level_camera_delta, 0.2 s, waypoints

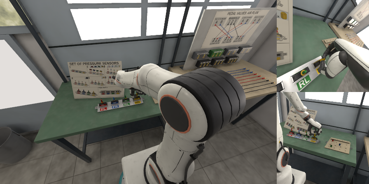R -11 577 549, -2 100 2, 66 0 75, 0, tips 24 52 154, 26 81 156, 9 64 89, -14 60 80, -31 59 73. Base. Camera 1492, 0 70 72, 100 0 0

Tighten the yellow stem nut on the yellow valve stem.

R499502498498598500501t502512495i502487494m500500500r500500500l501499500 B500500500
